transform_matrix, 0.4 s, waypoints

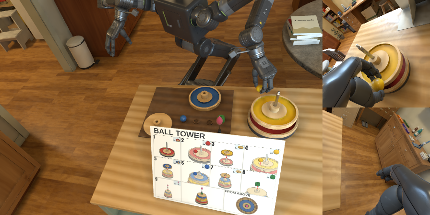R 501 37 262, 0 0 -100, 100 0 0, 96, tips 15 -12 123, 21 106 124, 4 106 125, -13 107 122, -28 104 102. L 225 655 130, 0 0 -100, -27 -96 0, 25, tips 15 -28 124, 24 -67 125, 6 -68 125, -10 -42 56, -22 -41 51. Base. Camera 933 1018 885, -34 -60 -73, -74 65 -19
right matrix: 0.000 1.000 -0.002 0.501 1.000 0.000 -0.001 0.037 -0.001 -0.002 -1.000 0.262; gripper: 0.096; thumb: 0.015 -0.012 0.123; index: 0.021 0.106 0.124; middle: 0.004 0.106 0.125; ring: -0.013 0.107 0.122; little: -0.028 0.104 0.102
left matrix: 0.963 -0.271 0.005 0.225 -0.271 -0.963 -0.003 0.655 0.005 0.002 -1.000 0.130; gripper: 0.025; thumb: 0.015 -0.028 0.124; index: 0.024 -0.067 0.125; middle: 0.006 -0.068 0.125; ring: -0.010 -0.042 0.056; little: -0.022 -0.041 0.051
base: 0.000 0.000 0.000

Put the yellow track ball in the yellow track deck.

right matrix: 0.000 1.000 -0.001 0.502 1.000 0.000 -0.001 0.038 -0.001 -0.001 -1.000 0.262
left matrix: 0.993 -0.117 -0.001 0.195 -0.117 -0.993 -0.005 0.733 0.000 0.005 -1.000 0.144; gripper: 0.010; thumb: 0.016 -0.045 0.119; index: 0.023 -0.059 0.123; middle: 0.006 -0.060 0.122; ring: -0.011 -0.042 0.057
base: 0.000 0.000 -0.001
